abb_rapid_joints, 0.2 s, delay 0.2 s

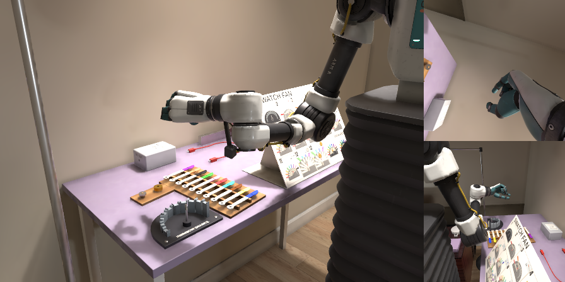R joints -2 17 105 -61 -76 8, 369 -488 255, -25 -91 -34, 91 -34 22, 14, tips 15 26 124, 15 67 125, 6 44 75, -10 40 66, -22 39 60. Torso joints 444. Base. Camera 882 229 508, -63 -70 -34, -74 67 -1
MoveAbsJ [-2.4,17.1,105.0,-61.2,-76.0,8.4], vmax, fine, tool0;
g_MoveTo 14.0;
Set_thumb [14.7,26.3,124.3];
Set_index [15.2,67.2,125.2];
Set_middle [6.2,43.6,74.6];
Set_ring [-10.0,39.8,65.6];
Set_little [-21.6,38.9,60.0];
Set_torso [444.1];
Set_base [0.0,0.0,0.0];

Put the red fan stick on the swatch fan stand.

MoveAbsJ [-2.0,16.9,103.5,-49.1,-86.3,29.8], vmax, fine, tool0;
g_MoveTo 14.3;
Set_thumb [14.5,26.7,124.0];
Set_index [14.8,67.2,125.0];
Set_middle [6.1,43.6,74.9];
Set_ring [-10.1,39.9,65.5];
Set_little [-21.3,38.9,60.1];
Set_base [0.1,0.0,0.0];
